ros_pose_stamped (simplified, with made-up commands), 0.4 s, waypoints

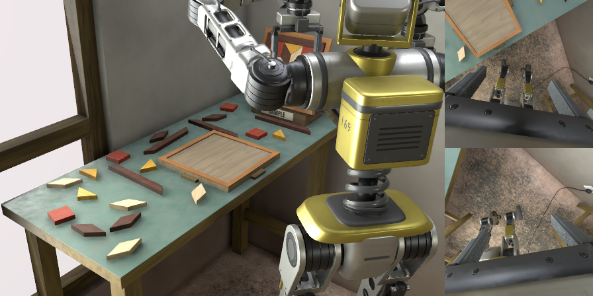R 314 -253 316, 0 0 -100, 0 -100 0, 110. L 401 46 368, 0 0 -100, 0 -100 0, 110. Base. Camera -958 508 782, 88 -16 -45, -18 -98 1
right_pose: {position: {x: 0.3140, y: -0.2533, z: 0.3156}, orientation: {x: -1.000, y: 0.000, z: 0.000, w: 0.001}}
right_gripper: {position: 0.1100}
left_pose: {position: {x: 0.4011, y: 0.0456, z: 0.3678}, orientation: {x: 1.000, y: 0.001, z: 0.000, w: 0.000}}
left_gripper: {position: 0.1100}
base: {forward: 0.0000, left: 0.0000, turn_left: 0.000}

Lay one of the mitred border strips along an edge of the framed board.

right_pose: {position: {x: 0.3140, y: -0.2529, z: 0.3156}, orientation: {x: -1.000, y: 0.000, z: 0.000, w: 0.000}}
left_pose: {position: {x: 0.4011, y: 0.0460, z: 0.3678}, orientation: {x: 1.000, y: 0.001, z: 0.000, w: 0.000}}
base: {forward: 0.0777, left: 0.0098, turn_left: 0.254}
